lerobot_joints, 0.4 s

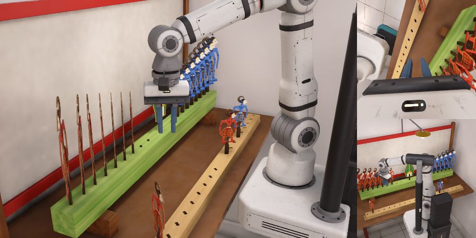R joints -48 3 109 0 69 -73, 335 309 1088, -1 -1 -100, 86 52 -1, 22. Torso joints 447. Base. Camera -90 1073 1468, 42 -82 -38, -89 -46 0
{"j1.pos": -48.3, "j2.pos": 2.9, "j3.pos": 109.1, "j4.pos": 0.1, "j5.pos": 68.5, "j6.pos": -72.9, "grip.pos": 20, "t1.pos": 446.7, "forward.pos": 0.0, "left.pos": 0.0, "turn_left.pos": 0.0}

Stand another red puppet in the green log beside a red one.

{"j1.pos": -60.7, "j2.pos": 12.6, "j3.pos": 100.4, "j4.pos": 0.7, "j5.pos": 67.1, "j6.pos": -76.1, "grip.pos": 20, "t1.pos": 446.7, "forward.pos": 0.0, "left.pos": 0.0, "turn_left.pos": 0.0}
